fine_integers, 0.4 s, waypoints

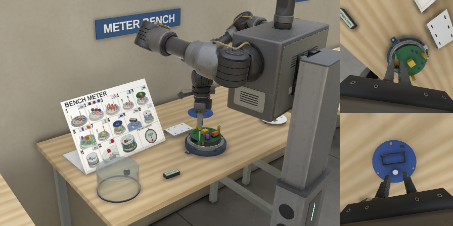R 559 -247 49, 0 0 -100, -49 -87 0, 34. L 338 55 138, 0 -1 -100, 51 -86 1, 12. Base. Camera -557 1222 893, 61 -66 -43, -73 -68 1
55857,-24740,4906,30378,-7912,16,3401,33750,5509,13803,30232,8249,-54,1162,0,0,0

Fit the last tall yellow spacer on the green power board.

55852,-24741,4921,30376,-7914,16,3401,33679,5611,12608,30233,8248,-53,0,-6,0,-1
